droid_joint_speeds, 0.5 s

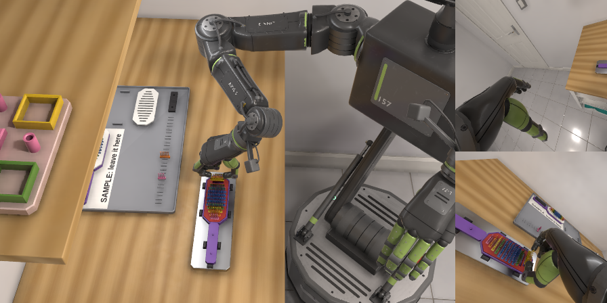R joints 82 51 -89 122 50 -106 116, 451 -256 57, 1 0 -100, 64 -77 0, 14, tips 18 26 106, 17 66 108, 6 44 69, -10 41 62, -21 39 56. L joints 118 48 -76 104 86 -99 55, 463 201 351, 0 0 -100, -100 0 0, 96, tips 15 12 123, 21 -106 124, 4 -106 125, -13 -107 122, -28 -104 102. Torso joints 335. Base. Camera 938 279 1087, -43 -44 -79, -70 71 -1

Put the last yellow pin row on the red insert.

[-0.10, 0.00, -0.06, -0.02, -0.12, 0.09, 0.02, 0.87, 0.000, 0.000, 0.000, 0.002, -0.001, 0.000, 0.000, 0.000, 0.000, 0.000, 0.000, 0.000, 0.000, 0.000, 0.000, 0.00, 0.01, -0.01, 0.01, 0.00, 0.01, 0.01, 0.00, 0.000, 0.000, 0.000, 0.000, 0.000, 0.000, 0.000, 0.000, 0.000, 0.000, 0.000, 0.000, 0.000, 0.000, 0.000, 0.005, 0.000, 0.000, 0.000]
